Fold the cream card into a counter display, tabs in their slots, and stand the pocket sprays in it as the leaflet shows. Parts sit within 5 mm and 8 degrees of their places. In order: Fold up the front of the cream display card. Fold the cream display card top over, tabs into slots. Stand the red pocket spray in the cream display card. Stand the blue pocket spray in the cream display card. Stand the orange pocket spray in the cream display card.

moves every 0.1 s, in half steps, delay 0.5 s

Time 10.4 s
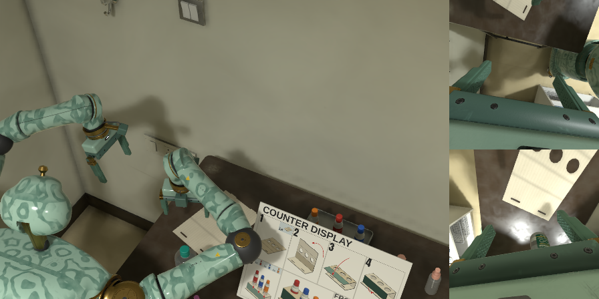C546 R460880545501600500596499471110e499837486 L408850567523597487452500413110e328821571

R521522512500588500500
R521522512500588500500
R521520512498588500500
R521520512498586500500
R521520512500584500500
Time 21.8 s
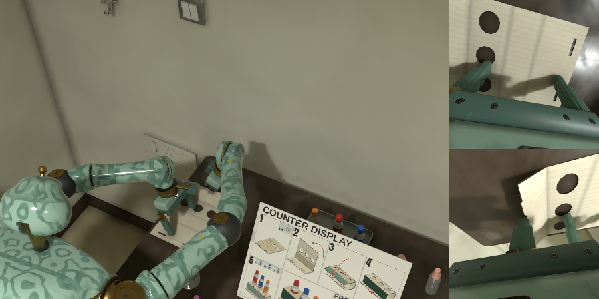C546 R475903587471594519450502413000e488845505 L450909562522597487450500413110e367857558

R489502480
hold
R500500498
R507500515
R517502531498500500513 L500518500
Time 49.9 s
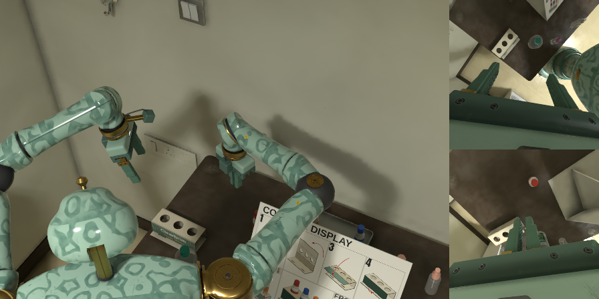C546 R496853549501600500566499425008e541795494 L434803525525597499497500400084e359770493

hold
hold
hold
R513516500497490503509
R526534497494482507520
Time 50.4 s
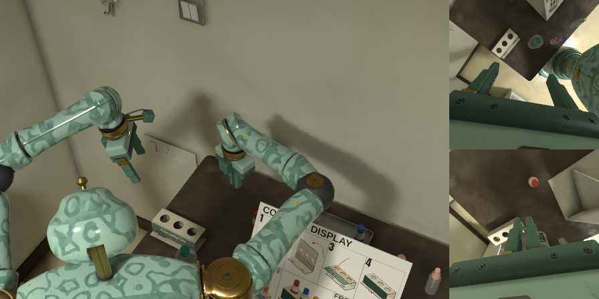C546 R495853549501600499566499425008e541795494 L434803525525597499497500400084e359770493

R535546496491478508500
R537550496489474507511
R537552496491472508500
R537550496491474508507
R535544496491478508500
R526534495494482507500
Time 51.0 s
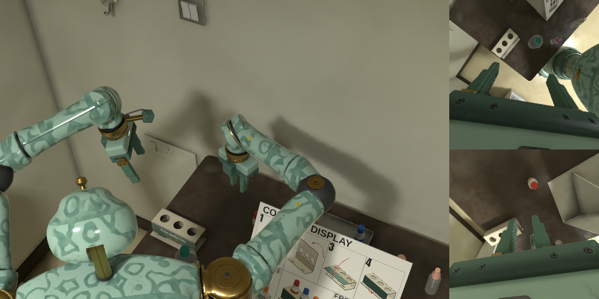C546 R500859548497600495575499433028e543798493 L434803525525597499497500400084e359770493

R513518498497490503500
R504504499
hold
hold
R501522498
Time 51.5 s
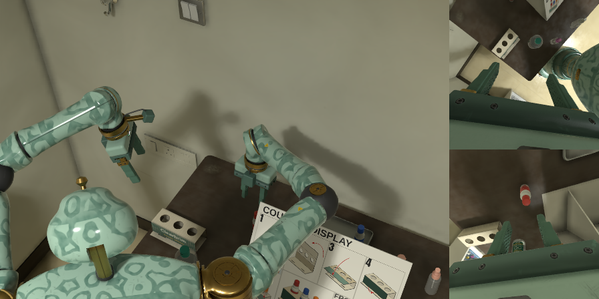C546 R509872548492599486587500451046e544803492 L434803525525597499497500400084e359770493

R501546498
R501556498
R499556498
R499550498
R500538500
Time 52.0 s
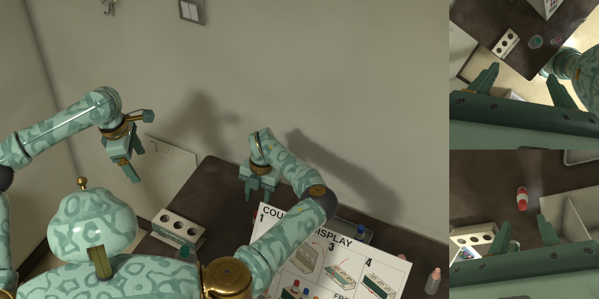C546 R510877547492598484588500453046e544805492 L434802525525597499497500400084e359770493

R500520500
hold
hold
hold
R500498500500500500463
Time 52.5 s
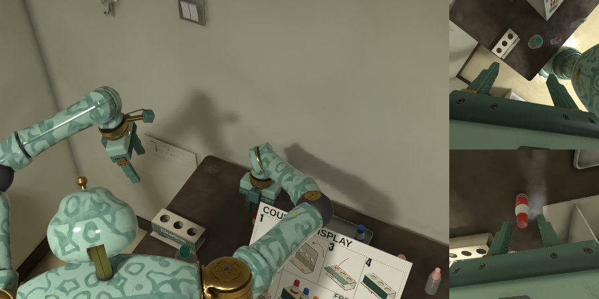C546 R510889547492598484588500453046e542811493 L434803525525597499497500400084e359770493

hold
hold
hold
hold
hold
hold
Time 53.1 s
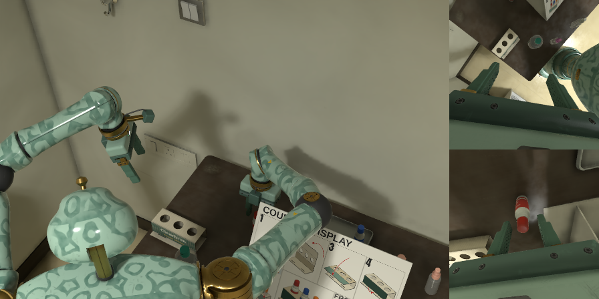C546 R510890547492598485588500453022e541812493 L434803525525597499497500400084e359770493

hold
R501472498
R494442498
R473430500500502500500
R447432503500504500500
R425440505500504500500
R412446507498506499500
R407452505498508499500
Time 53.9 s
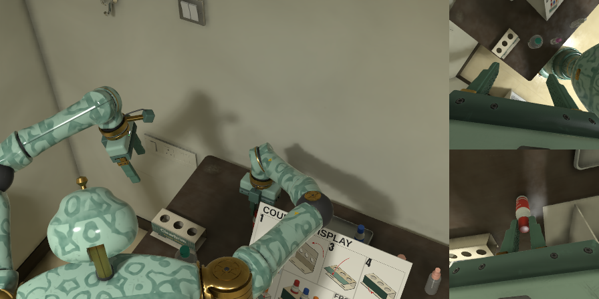C546 R509882547492599485588500453018e543809493 L434803525525597499497500400084e359770493

R405456505500506500500
R402464506499506502500
R400474508499508502500
R398488507500508500500
R398496507502506501500
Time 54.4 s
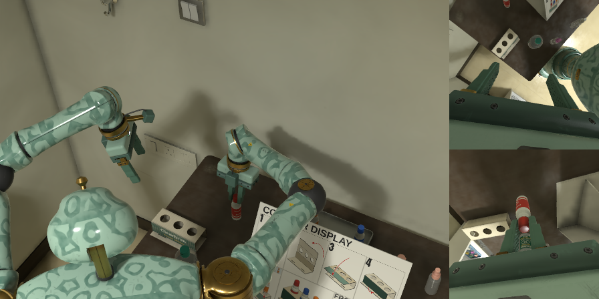C546 R489868549491598485586499448018e535803499 L434803525525597499497500400084e359770493

R398506507502506501500
R398514507500508500500
R402522506499508502500
R413528505501506502500
R447538503502504501500
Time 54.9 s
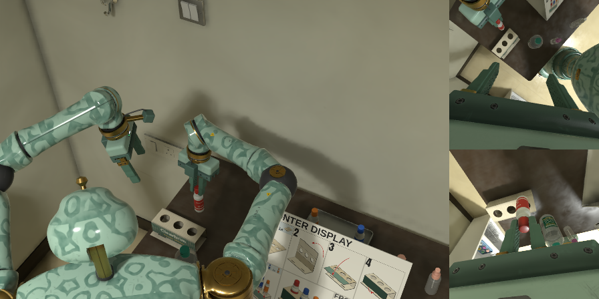C546 R459863552490598486582500442018e517802508 L434803525525597499497500400084e359770493

R481546501
R500530500
R504510501
hold
hold
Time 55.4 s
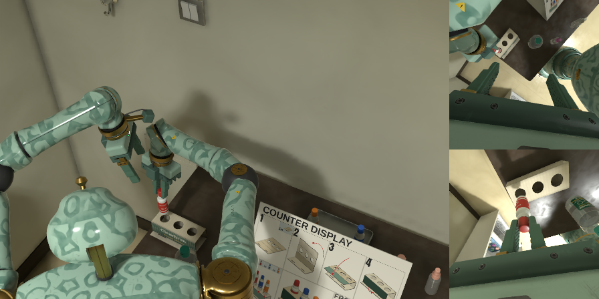C546 R438870554489598486579499438018e496807512 L434803525525597499497500400084e359770493

R508508500
R514518502
R510522501
R504518499
R501510498
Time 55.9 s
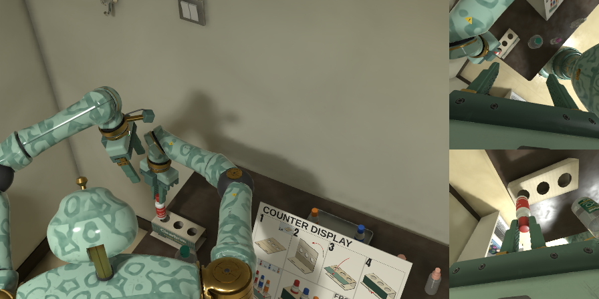C546 R438874554489598486579500438018e495810512 L434802525525597499497500400084e359770493

hold
hold
hold
hold
hold
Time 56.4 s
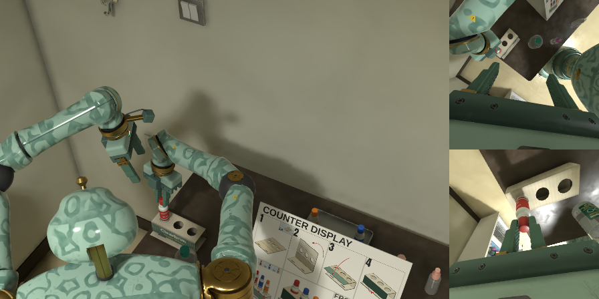C546 R440879554489598486579500438018e496812512 L434803525525597499497500400084e359770493

R501498498
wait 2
R501514498
R501530498
R500536500
R500534500
R501528498
R500520500
hold
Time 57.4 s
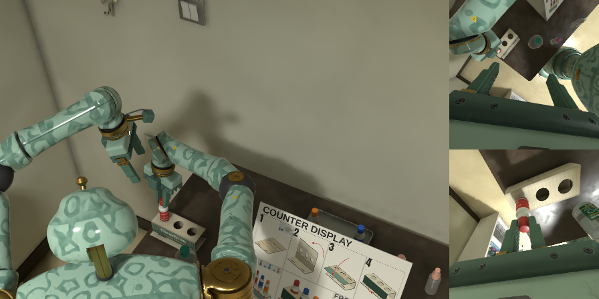C546 R440881554489598486579500438018e496814511 L434803525525597499497500400084e359770493

R499502498500500500518
R501498498
hold
hold
hold
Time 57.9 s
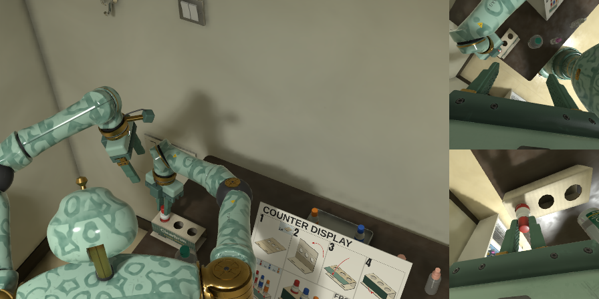C546 R440889554489598486579500438018e494818511 L434803525525597499497500400084e359770493

hold
R500494500
R502470499
R513448500
R549456504502500499500
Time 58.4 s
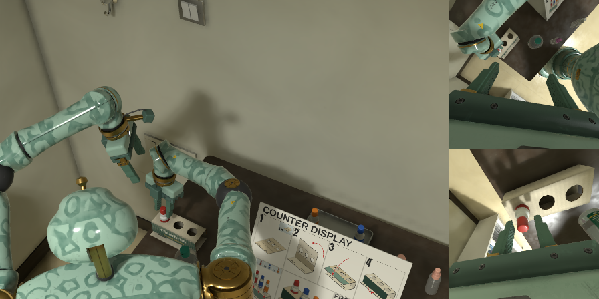C546 R440889554489598486579500438036e494818511 L434803525525597499497500400084e359770493

R586474507502500499503
R604486508502500499500
R606492509502500499500
R606494509503500497500
R606494509
R606492509501500496500
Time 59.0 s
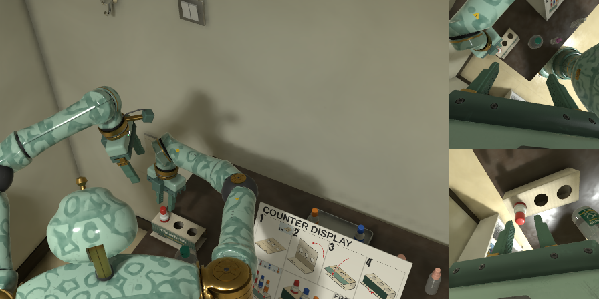C546 R450880555490599488579500438039e505812511 L434803525525597499497500400084e359770493

R608492509503500497500
R608494507
R608494503503500497503
R605494498503500497500
R606492494503500497500
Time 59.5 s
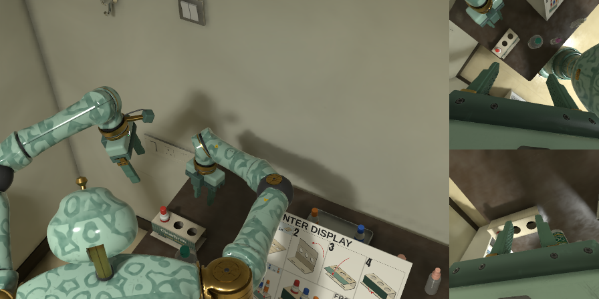C546 R477879557491599490579500438039e524809505 L434803525525597499497500400084e359770493

R605492490503500497500
R605492483503500497500
R605494477503500497500
R604494473503500497500
R602494466503500497500
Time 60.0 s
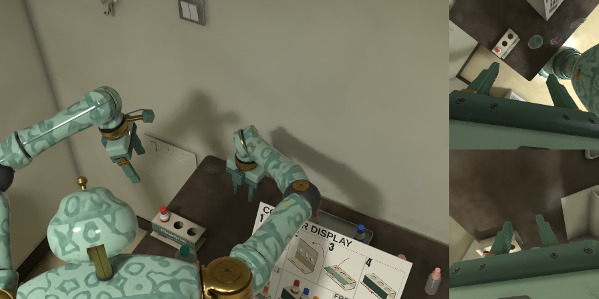C546 R510877557494600493579500438042e539806496 L434803525525597499497500400084e359770493

R599494461503500497503
R597494460
R599492461502500499500
R599492461503500497500
R599494461
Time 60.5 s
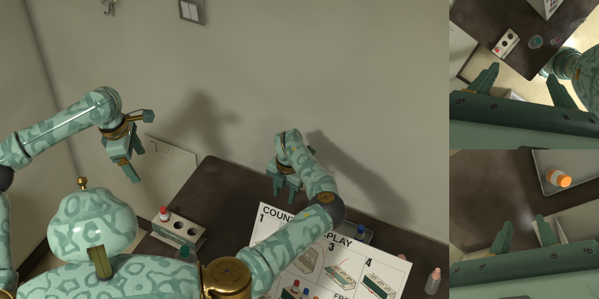C546 R539875550496600496579500438042e552804483 L434803525525597499497500400084e359770493

R597494460503500497500
R595494462
R579494467503502497500
R557496475
R531496486501500498500
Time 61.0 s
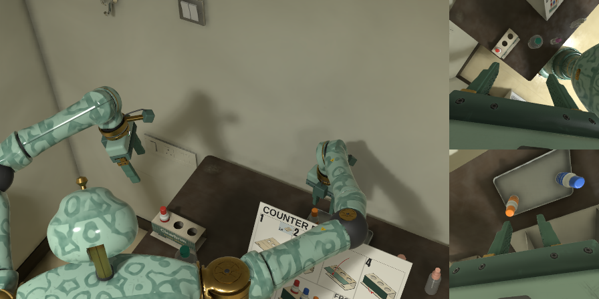C546 R566873539498600498579500438045e560803470 L434802525525597499497500400084e359770493

hold
hold
hold
R501524498
R501550498
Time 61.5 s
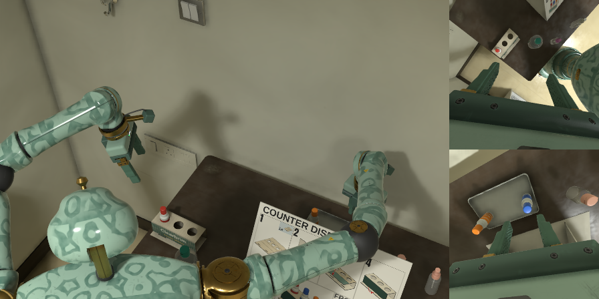C546 R584872531500600500578500438045e563802464 L434802525525597499497500400084e359770493

R498560499
R498558499
R498548499
R498538499
R501522498
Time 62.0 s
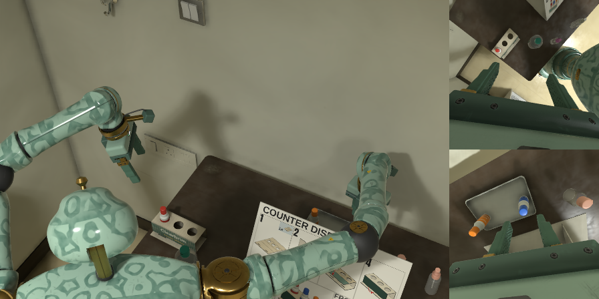C546 R585878531500600500579500438045e563804465 L434802524525597499497500400084e359770493

hold
hold
R498498499500500500464
hold
hold
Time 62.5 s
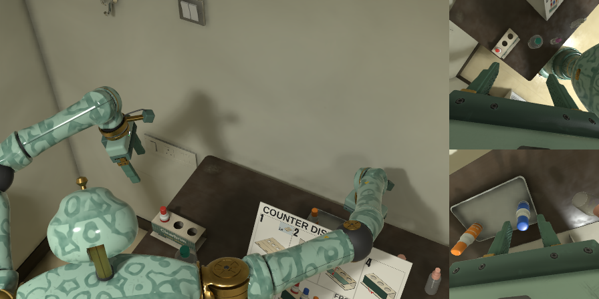C546 R584890531500600500579500438045e561808468 L434803525525597499497500400084e359770493

hold
hold
hold
hold
hold
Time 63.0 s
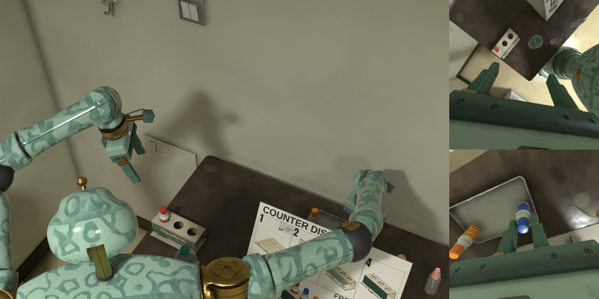C546 R584890531500600500579500438019e561808468 L434803525525597499497500400084e359770493

R501470498
R498440501
R478424510
R458422523
R442426533
R430430540e491476524
R425434540
R425434540
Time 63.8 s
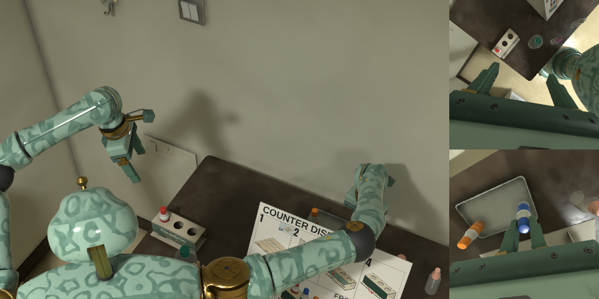C546 R581877533500600500579500438019e562805466 L434802524525597499497500400084e359770493

R422438537
R417444534
R410452528
R405460524
R401470518
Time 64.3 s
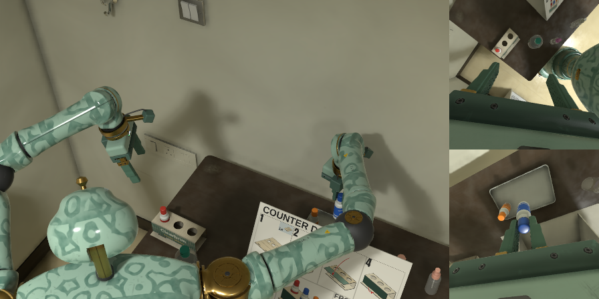C546 R562859544500600500578500438019e560799471 L434803525525597499497500400084e359770493

R398480511
R396492505
R394500500
R393506495
R394510491
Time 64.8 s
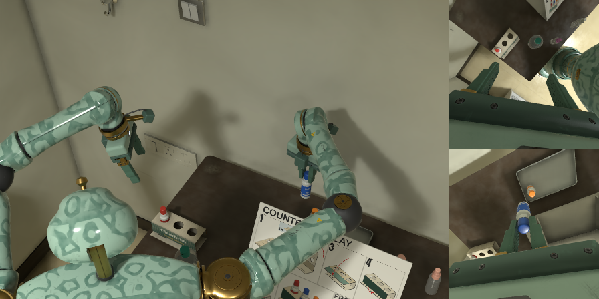C546 R536848551500600500578500438019e554795481 L434803525525597499497500400084e359770493

R397512490
R397514490
R396512492
R394512491
R396510492
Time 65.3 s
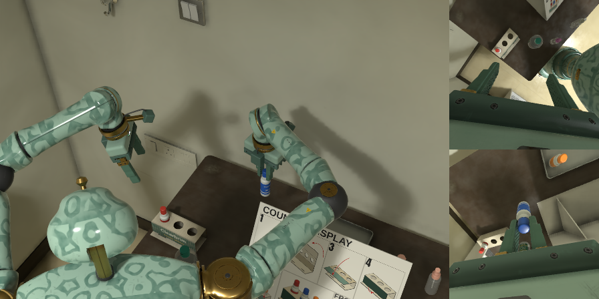C546 R507849551500600500578500438019e547796489 L434803525525597499497500400084e359770493

R396510492
R397512490
R397514490
R402522492
R414534493
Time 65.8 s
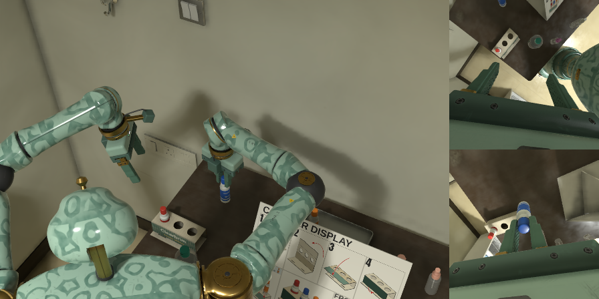C546 R478853550500600500578500438019e533798500 L434803525525597499497500400084e359770493

R445552496
R476568497
R494568498499500502500
R501556498
R501530498
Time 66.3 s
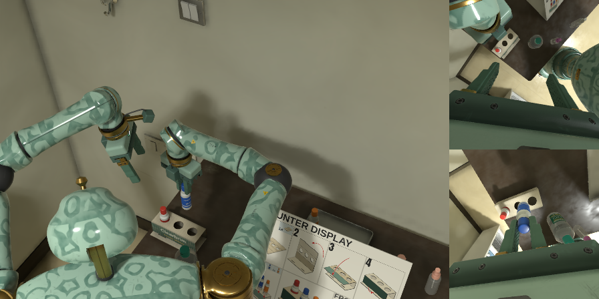C546 R454859548500600500578500438019e514802509 L434803525525597499497500400084e359770493

hold
hold
hold
R500512500
R498526499
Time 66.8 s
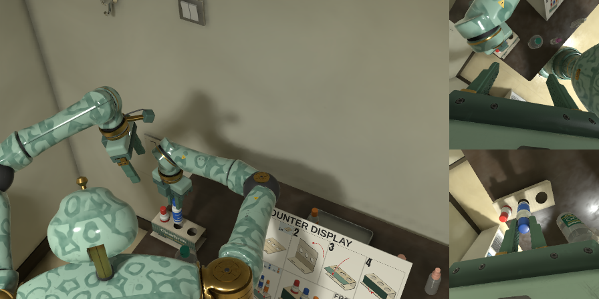C546 R451874548500600500579500438019e511811509 L434803525525597499497500400084e359770493

R499528498
R500520500
R500510500
hold
R501498498
hold
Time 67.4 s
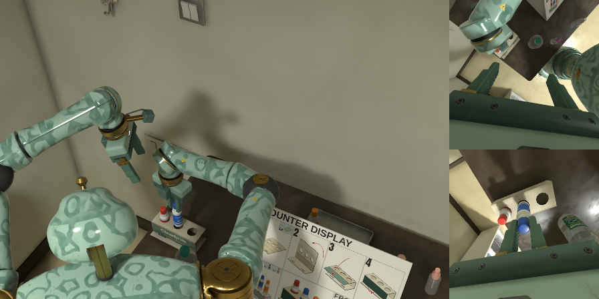C546 R451878548500600500579500438019e511814509 L434803525525597499497500400084e359770493

R501500498
R500514500
R500528500
R500536500
R501536498
R501528498
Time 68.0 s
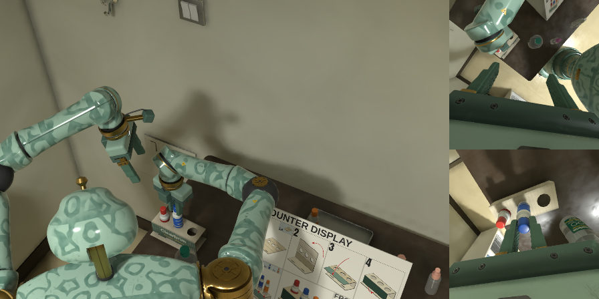C546 R451880548500600500579500438019e510815509 L434803525525597499497500400084e359770493

R499520498
hold
R500502500500500500517
hold
hold
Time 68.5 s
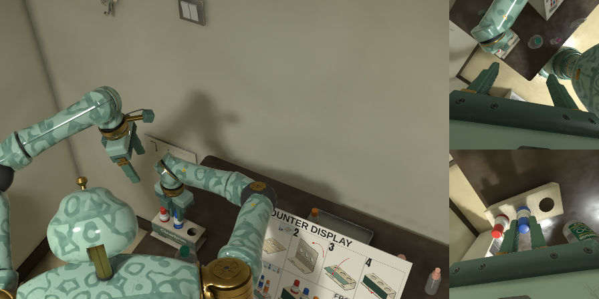C546 R451889548500600500579500438019e509820508 L434803525525597499497500400084e359770493

hold
hold
hold
R501494498
R502472499
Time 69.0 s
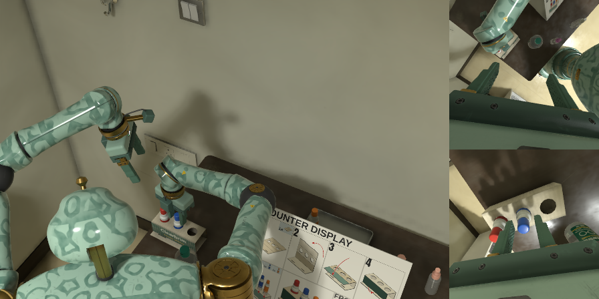C546 R451890548500600500579500438036e509820508 L434803525525597499497500400084e359770493

R510452503
R538454513
R572470526500500500503
R589482531
R595488532
R595488532
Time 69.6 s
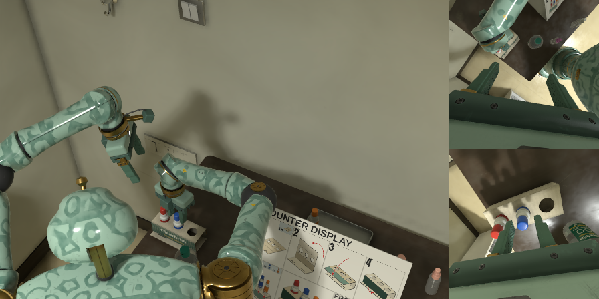C546 R452884548500600500579500438036e510817508 L434802525525597499497500400084e359770493

R595490532
R596490527
R598490521501500498503
R598490513
R598490506
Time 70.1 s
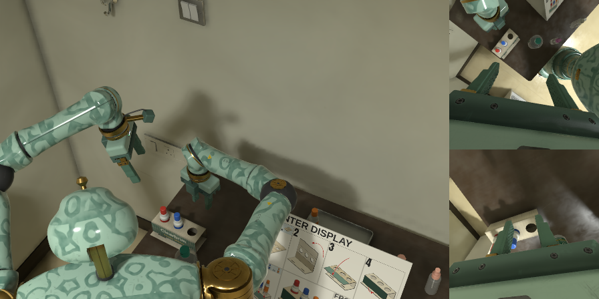C546 R475879556499600500579500438039e524812504 L434803525525597499497500400084e359770493

R599490498
R600490492
R599490484
R597490477500500500503
R596490472
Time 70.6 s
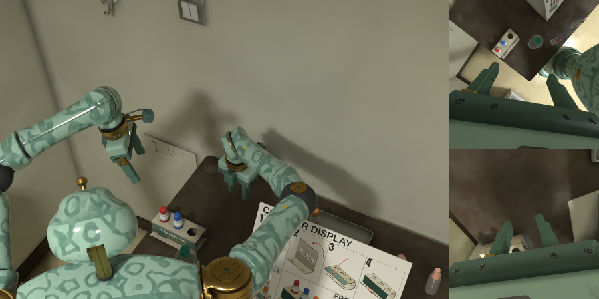C546 R502877561500600500579500438042e535809498 L434803525525597499497500400084e359770493

R597490470
R595490470
R591490469
R574492474
R554494481
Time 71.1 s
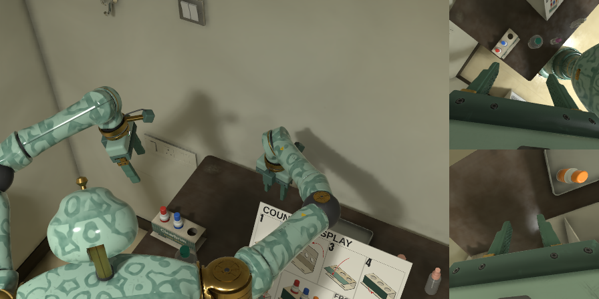C546 R529874556500600500579500438045e548807487 L434803525525597499497500400084e359770493

R528496490
hold
hold
hold
hold
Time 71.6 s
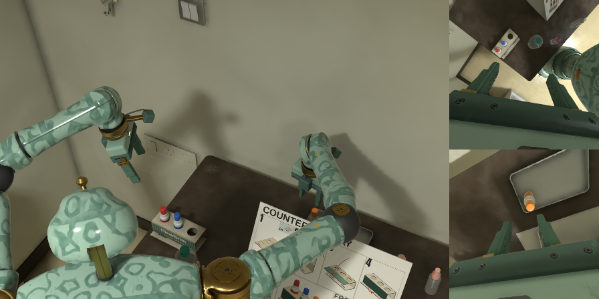C546 R551872548500600500579500438045e556805478 L434803525525597499497500400084e359770493

R502522499
R503548497
R503558497
R502556499
R501550498
R500540500
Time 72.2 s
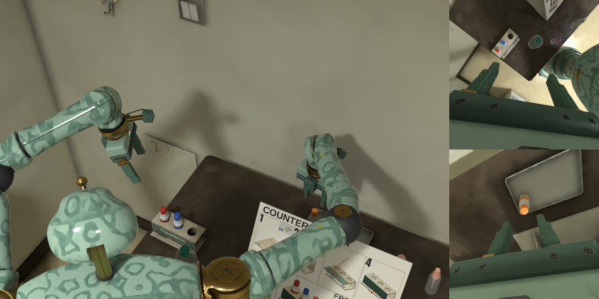C546 R552873548500600500579500438045e556806478 L434802525525597499497500400084e359770493

R500522500
hold
R499498498
hold
hold
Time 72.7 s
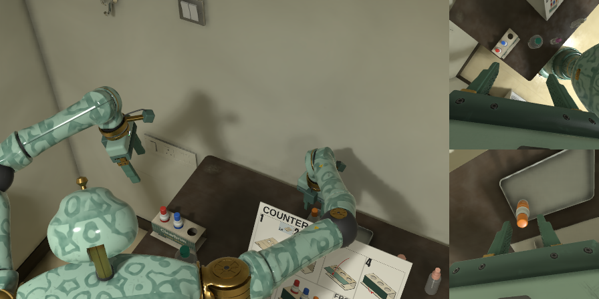C546 R553888547500600499579500438045e554811480 L434803525525597499497500400084e359770493

R500498500502500501464
hold
hold
hold
hold
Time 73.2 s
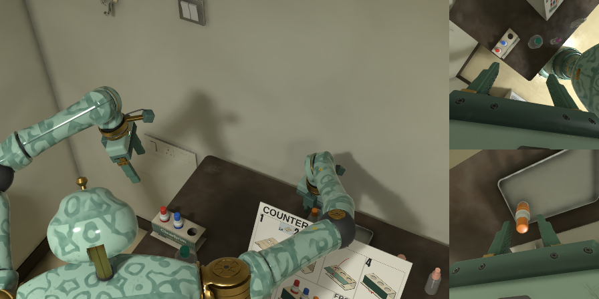C546 R553890548500600500579500438045e554812479 L434802525525597499497500400084e359770493

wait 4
R501474498
R496446499
R471438508
R442444514498500499500e490476518
R420458522e481480530
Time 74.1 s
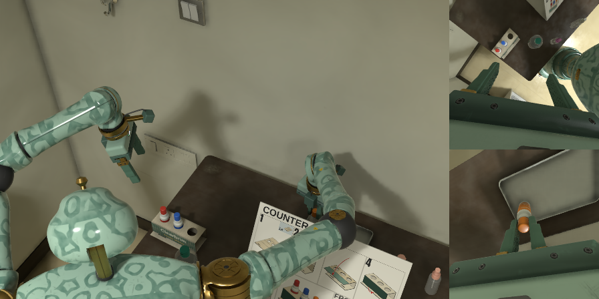C546 R553889548499600500579501438018e554812479 L434803525525597499497500400084e359770493

R408470527
R405476526
R403476523
R403476519
R402476513
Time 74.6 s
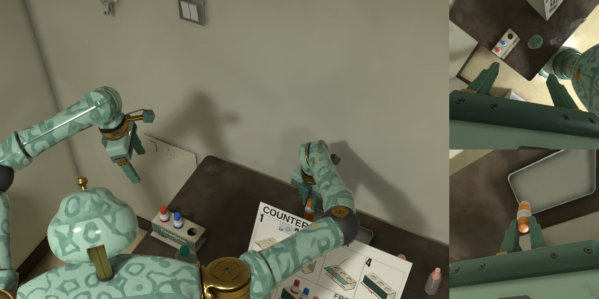C546 R544876550500600500579500438018e553806481 L434802525525597499497500400084e359770493

R401476504
R399474495
R404474486
R405474476
R405476468
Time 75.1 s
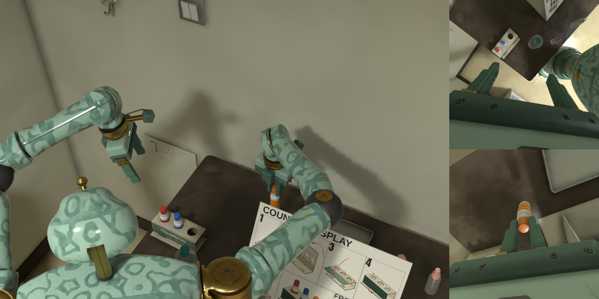C546 R518870557500600500579500438018e544805492 L434803525525597499497500400084e359770493

R407476462
R410476459
R411478457
R415490458
R424506461
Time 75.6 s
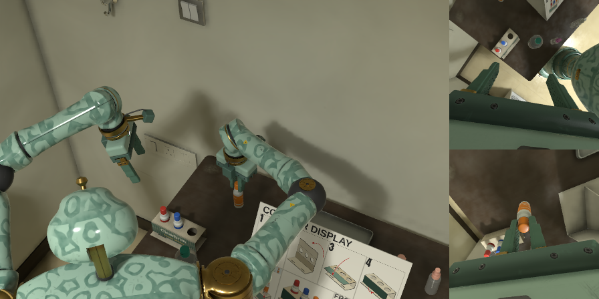C546 R491864554500600500579500438018e535803499 L434803525525597499497500400084e359770493

R451536475
R478562489
R495564496
R501552498
R501528498
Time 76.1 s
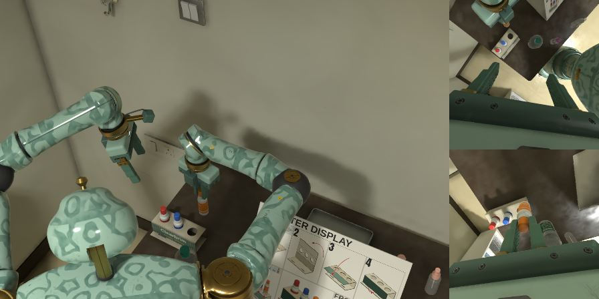C546 R464860542500600500579500438018e526803505 L434803525525597499497500400084e359770493

hold
hold
R498512501
R496524501
R496524501
